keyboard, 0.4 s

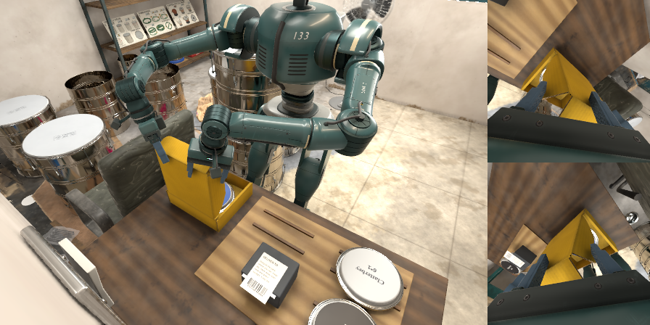R -269 518 634, 25 95 -17, -36 26 90, 81. L -121 517 529, -25 95 17, -97 -26 4, 82. Base. Camera 763, -2 66 75, 100 3 0

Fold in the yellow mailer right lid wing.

R> d6 f4 w3 i1 e10 l1 x12 L> a1 f4 w8 i2 q10 l1 x13
